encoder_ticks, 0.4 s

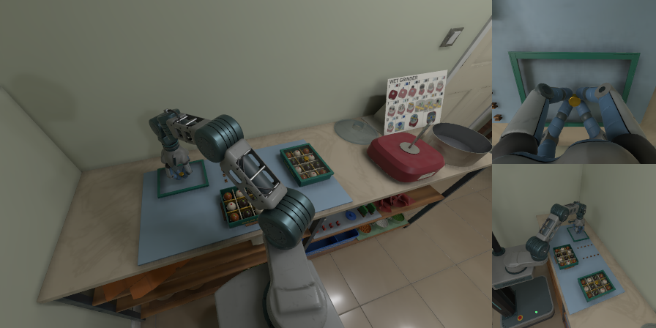R joints 11 -45 49 64 0 66 -11, 636 252 47, 0 0 -100, 69 72 0, 15, tips 0 -17 158, 18 0 158, 0 17 158, -16 0 157. Torso joints 511. Base. Camera 17 141 704, 66 -20 -73, -29 -96 0
2169,1537,2604,2780,2043,2804,1919,15,0,-17,158,18,0,158,0,17,158,-16,0,157,511,0,0,2048

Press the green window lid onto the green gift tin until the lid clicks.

2259,1444,2471,2891,2043,2826,1923,0,0,-1,149,-5,0,145,0,-7,144,6,0,144,512,0,0,2048
